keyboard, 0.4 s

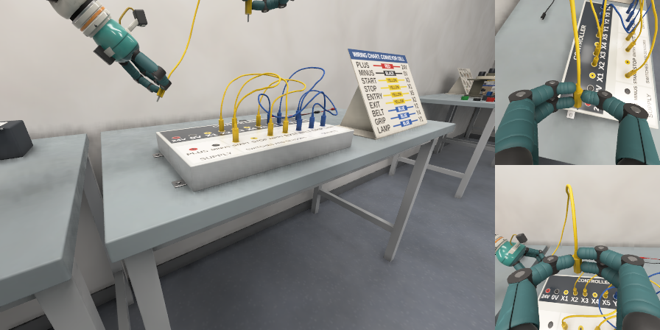R 0 -138 503, -63 20 75, 76 0 65, 5, tips 0 -13 130, 12 8 130, -12 11 131. L -189 27 510, 50 73 46, 67 -1 -74, 6, tips 0 13 129, 12 -10 131, -12 -11 131. Base. Head 0 23. Camera 984, 0 39 92, 100 0 0

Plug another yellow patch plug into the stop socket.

R> x5 L> x6 B -29 38 -4.9
